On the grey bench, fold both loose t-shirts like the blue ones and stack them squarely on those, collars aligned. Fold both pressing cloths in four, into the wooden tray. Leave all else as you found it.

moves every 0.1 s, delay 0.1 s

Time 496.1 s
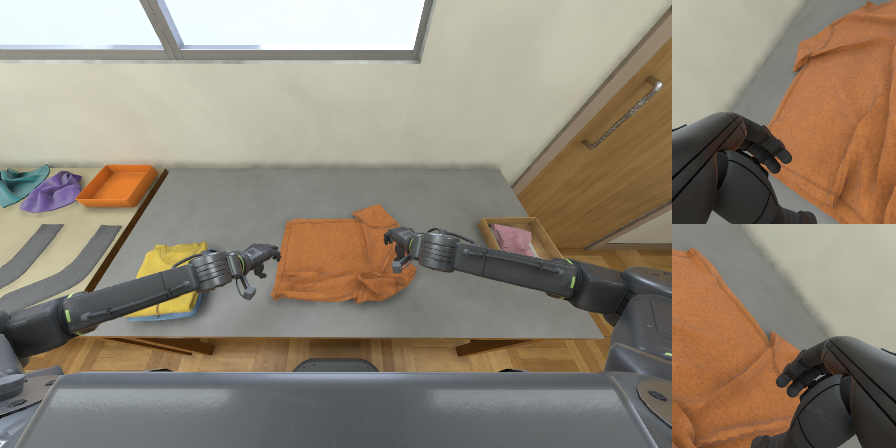C555 R539642325499600505473495596045t513510605i518568606m503568606r489568602l477570592e613582270 L453651317504600506448507415045t513489605i518432605m503432606r489432603l477430592e380582256 E500554

R481519480498504499500t500505500i500497500m500498500 L505526482500504500500i500501500
R483520483498505499500t499502500i500498500r500498500l500499500 L505526484500504500500m500501500r500501500l500501500
R485521486498506499500t500505500i500497500 L504526487
R487522488498506500500t499500500i500499500m500499500l500498500 L503525489500503500500
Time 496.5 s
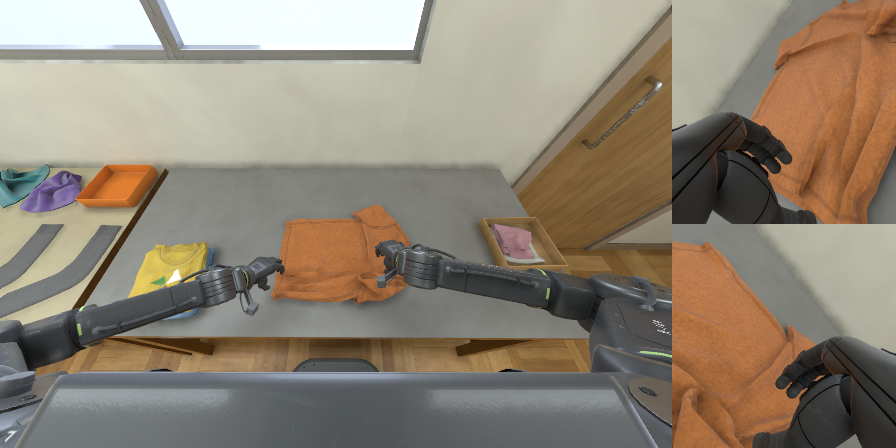C555 R533648320500600503477497597040t513513605i518566606m503566606r489567602l477569592e609587270 L454658312504600506444507417043t513488605i518433605m503432606r489432603l477431592e381585254 E500554

R490521490498505500500 L503522492e505509500
R492518492498504500500t500499500 L503519493500502500500
R495511494499503500500 L502512496
L501506497500501500500
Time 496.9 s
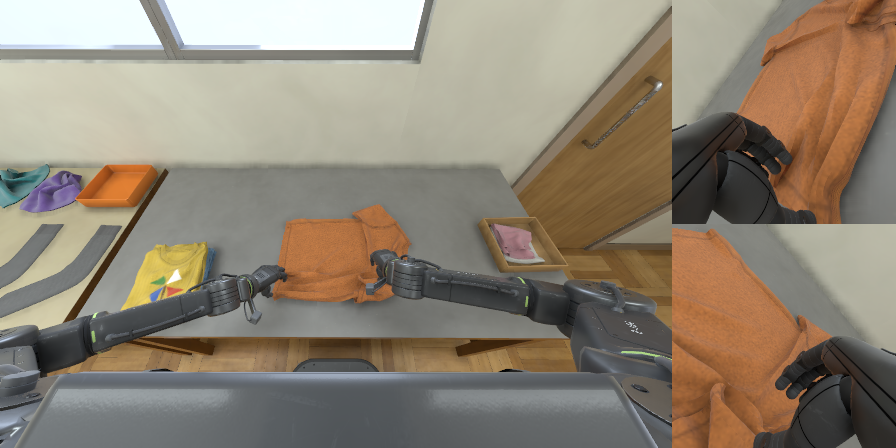C555 R530655317500600501483499598039t512514605i518565606m503566606r489566602l477567592e605593270 L455666310504600506442507419043t513488605i518433605m503433606r489433603l477431592e382589254 E500554

hold
hold
hold
R498502499500501500500 L500500497i500501500
R495505499501502500500m500499500r500499500 L499501495500499500500r500501500l500501500
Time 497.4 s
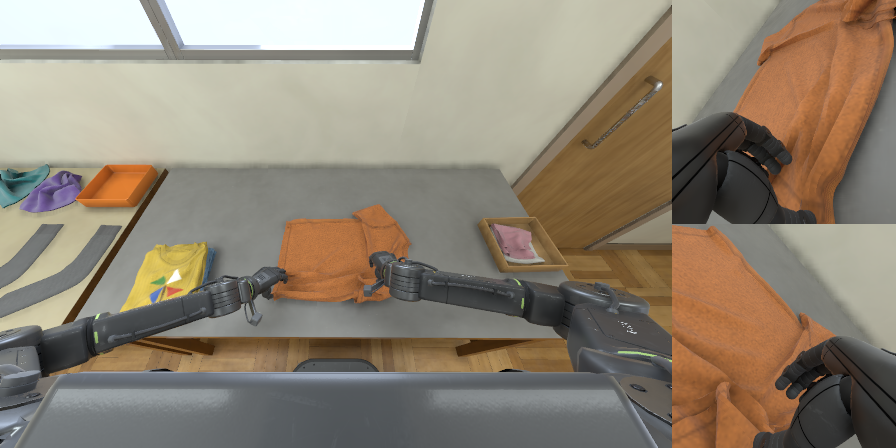C555 R529656317500600500484500599039t513514605i518565606m503566606r489566602l477567592e604594270 L455667309504600506442507419043t513488605i518433605m503433606r489433603l477431592e383589254 E500554

R492509499501504500500 L499503493t500495500i500503500m500502500
R490511498502505500500t500501500i500499500 L498505492t500498500i500501500r500502500l500501500
R490513498502506500500 L498506491500498500500t500496500i500502500l500501500
R492515498502507500500m500499500r500499500l500499500 L498507492t499500500l500501500
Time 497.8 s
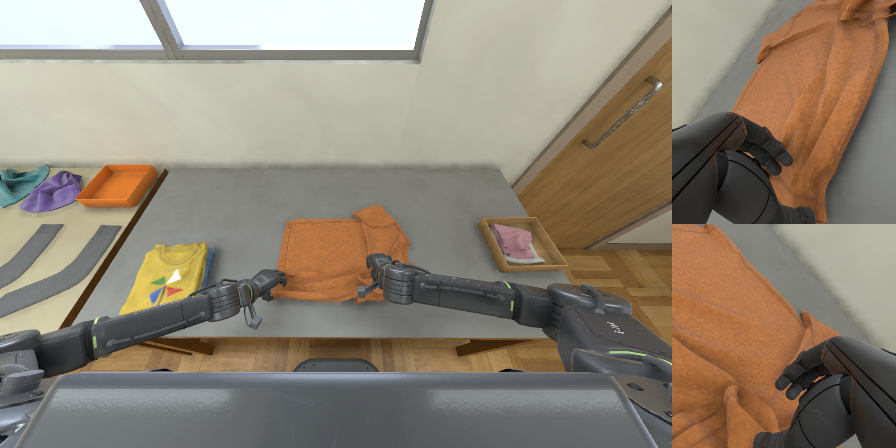C555 R526659317500600502489498599038t513514605i518565606m503565606r489566602l477567592e600598270 L454668307504600506443507418038t513486605i518435605m503435606r489434603l477432592e383590252 E500554

R495516499502505500500e489510500 L499508493500498500500
R497517499e492508500 L500508496
R499517499501502500500e494506499 L500509497t500501500
R500516499e495505498 L500509498
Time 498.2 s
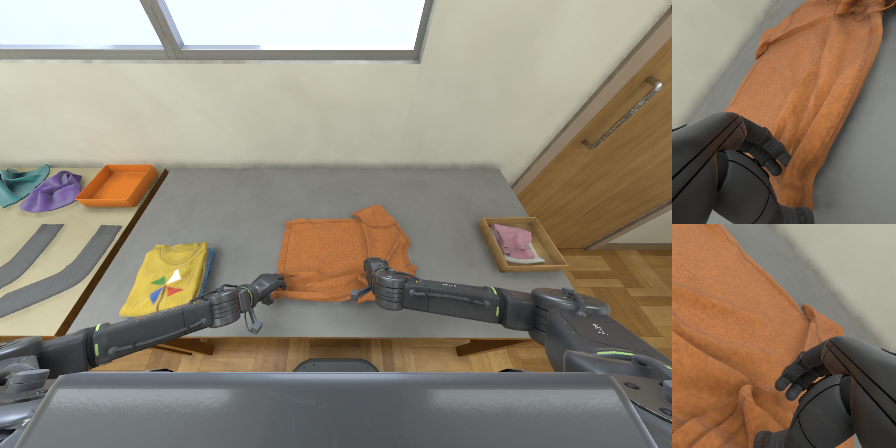C555 R525665317500600503494497600037t513514605i518565606m503564605r489565602l477566592e597601270 L454671306504600506444507417038t512486605i518436605m503435606r489435603l477433592e383591250 E500554

R500514499 L500508499
R501512499t500502500i500497500m500498500r500498500l500498500 L501506499t500498500i500502500m500503500r500502500l500502500
Rt500505499r500493500l500493500 L501504500t500495499i500503499m500502499r500505500l500506500
R500504499t501512498i500494499m500496499 L502502501t500498500i500502500m500502500r500503500l500503500
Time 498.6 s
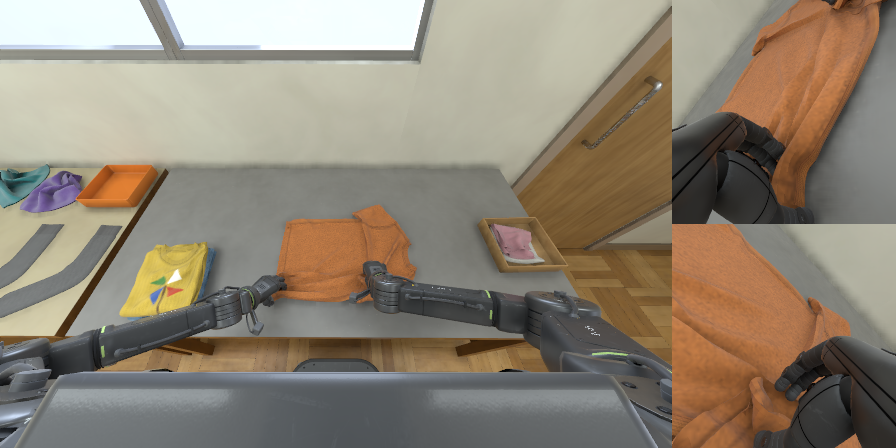C555 R525669317500600504495496600035t513515605i518563606m503563605r489564602l477565592e596603270 L454673306504600506444507417036t512485605i518437605m503436605r489436603l477434592e384593250 E500554

Rt501518496i500491498m500494498r500494500l500494500 Lt500497500i500502500m500501500r500506499l500506500
R500500500501500500500t501516496i500490498m500494499r500496500 L502500502501499500500t501492499i500504500m500503500
Rt501512497i500492498m500495499r500496500l500496500 L502500502501499499500t502484497i500508499m500505499r500504500l500504500
Ri500494499m500496500r500496500l500496500 L502500502502500499500t502482495i500509498m500506498r500503500l500503500
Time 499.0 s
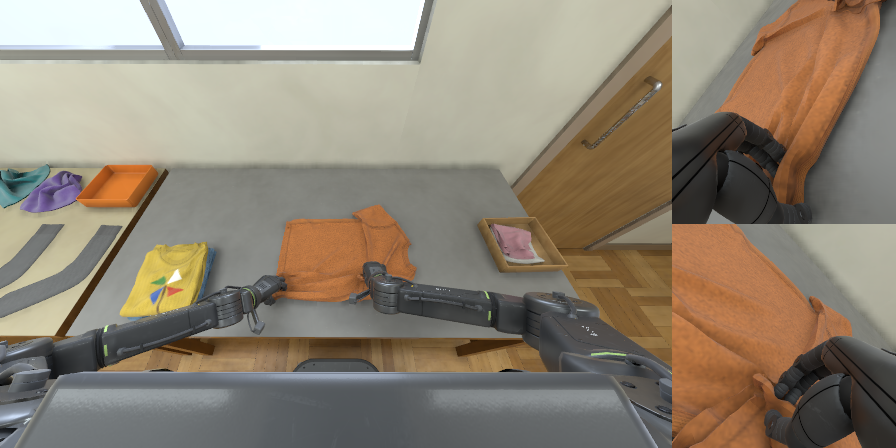C554 R525670317500600504494496600008t514534600i518552603m503556604r489556602l477558592e595603269 L455674307504600506445508417023t513477604i518442605m503440605r489442602l477441592e385594250 E500554

R500499499501500501500t500504499m500496499r500496500l500496500 L502500501502500499500t501486496i500508498m500506499r500504500l500504500
Rt500504500i500496500m500496500r500496500l500496500 L502500501502500499500i500507499m500505500r500505500l500504500
Rt500504499m500497500 L502500501502500498500l500503500
R501499499501500500500t500505499i500496499m500497500r500497500l500497500 L502499502503500498500t500496499i499505499m500504499r500504500l500503500
